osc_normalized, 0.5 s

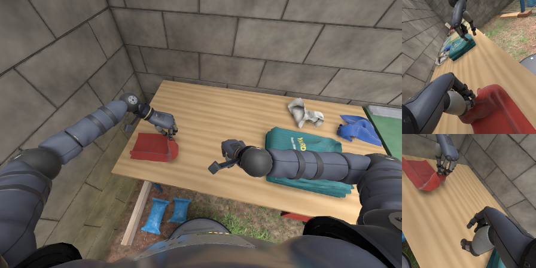R 372 -126 952, 0 0 -100, 99 14 0, 16, tips 15 25 124, 15 69 125, 7 43 74, -10 40 66, -22 39 59. L 531 102 913, -1 -9 -100, 17 98 -9, 0, tips 15 -38 124, 22 -52 126, 3 -52 126, -13 -47 122, -28 -49 109. Base. Head -5 55. Camera 122 -6 1496, 57 -5 -82, -9 -100 0

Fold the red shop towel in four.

[0.000, 0.000, 0.000, 0.000, 0.000, 0.000, 0.66, 0.000, 0.000, 0.000, 0.000, 0.000, 0.000, 0.000, 0.000, 0.000, 0.000, 0.000, 0.000, 0.000, 0.000, 0.000, 0.035, 0.229, 0.109, -0.166, 0.027, 0.000, 1.00, 0.000, 0.000, 0.000, 0.000, 0.000, 0.000, 0.000, 0.000, 0.000, 0.000, 0.000, 0.000, 0.000, 0.000, 0.000, 0.000, 0.000, 0.000, 0.000, 0.000]
